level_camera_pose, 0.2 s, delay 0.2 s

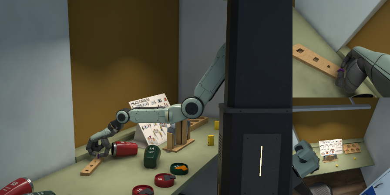R -252 523 1385, -8 100 2, -96 -8 28, 6, tips 22 38 128, 24 75 130, 8 52 89, -13 48 80. Base. Camera 1327, 0 16 99, 100 1 0
R437631596492600502404492528006t500500500i500500500m500500500r500500500 B500500500

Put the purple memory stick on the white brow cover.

R437631596492600502404492528000t500505500i501491500
